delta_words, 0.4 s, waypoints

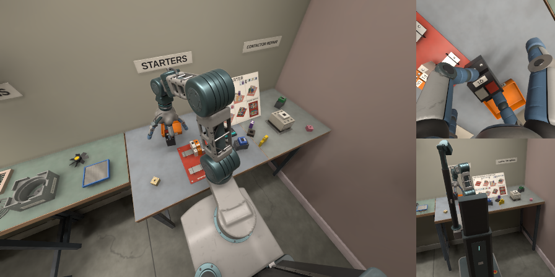R -210 553 490, -12 99 -6, -44 0 90, 39, tips 0 -29 156, 98 0 156, 0 29 157, -98 0 155. Base. Camera 697, 0 78 63, 100 0 0

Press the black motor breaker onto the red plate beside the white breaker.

R right 94 up 15 near 43 tipnear 1 ccw 12 close 15t500527486i499500500m500462477r500500500 B500500500
